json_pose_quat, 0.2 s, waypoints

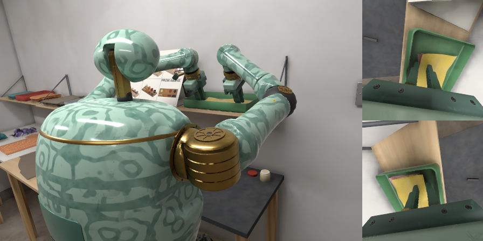R 588 -55 386, 40 0 -92, -92 1 -40, 20. L 587 133 385, 40 0 -92, 92 -1 40, 20. Base. Camera -308 -470 613, 74 61 -28, 61 -79 -9
{"right": {"position": [0.588, -0.055, 0.386], "rotation": [0.146, -0.688, 0.696, -0.143], "gripper": 0.020}, "left": {"position": [0.587, 0.133, 0.385], "rotation": [0.144, 0.694, 0.690, 0.147], "gripper": 0.020}, "base": [0.000, 0.000, 0.000]}

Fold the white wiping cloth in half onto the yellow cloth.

{"right": {"position": [0.585, -0.055, 0.388], "rotation": [0.116, -0.694, 0.702, -0.115]}, "left": {"position": [0.584, 0.132, 0.388], "rotation": [0.114, 0.696, 0.699, 0.119]}}
